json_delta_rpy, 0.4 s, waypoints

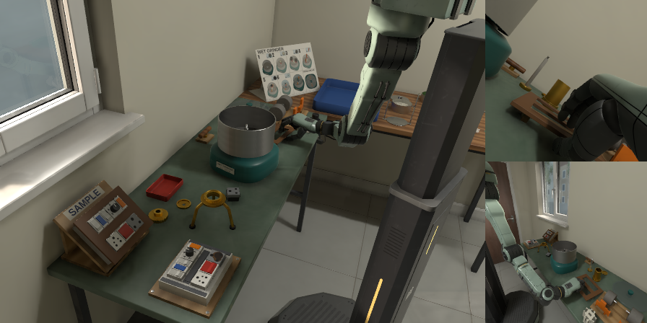R 623 -342 854, 64 15 -75, 74 17 66, 27, tips 19 31 148, 30 79 149, 8 77 149, -14 49 73. Base. Camera -336 999 1700, 57 -63 -53, -72 -70 5

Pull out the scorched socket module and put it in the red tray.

{"arm": {"position": {"x": -21.1, "y": -4.9, "z": 4.0}, "rotation": {"roll": -0.9, "pitch": 3.6, "yaw": 0.0}, "grip": 0.22, "thumb": {"thumb_x": 1.0, "thumb_y": 2.0, "thumb_z": 0.0}, "index": {"index_x": 0.0, "index_y": -0.4, "index_z": 0.2}, "middle": {"middle_x": 1.0, "middle_y": 1.0, "middle_z": 1.0}, "ring": {"ring_x": 0.0, "ring_y": -1.2, "ring_z": 6.9}}}
